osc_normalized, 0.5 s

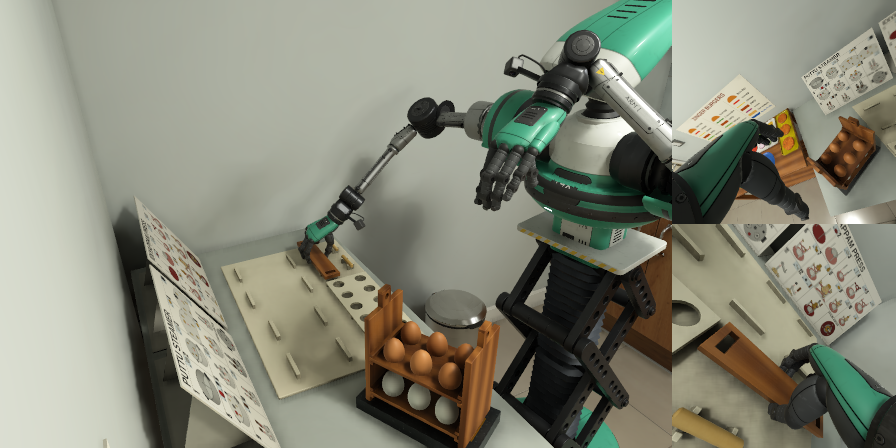R 410 -606 33, 3 -22 -98, 99 -15 6, 44, tips 15 17 124, 24 76 126, 7 76 125, -9 40 60, -21 39 55. L 456 125 512, 0 0 -100, -100 0 0, 96, tips 15 12 123, 21 -106 124, 4 -106 125, -13 -107 122, -28 -104 102. Base. Camera 1076 607 829, -47 -76 -44, -84 54 -4

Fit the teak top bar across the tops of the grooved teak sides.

[0.000, 0.028, 0.214, 0.001, 0.001, 0.007, 0.39, 0.000, 0.000, 0.000, 0.000, 0.000, 0.000, 0.000, 0.000, 0.000, 0.001, 0.005, -0.019, -0.004, 0.004, -0.013, 0.000, 0.000, 0.000, 0.000, 0.000, 0.000, -1.00, 0.000, 0.000, 0.000, 0.000, 0.000, 0.000, 0.000, 0.000, 0.000, 0.000, 0.000, 0.000, 0.000, 0.000, 0.000, 0.000, 0.000, 0.000]
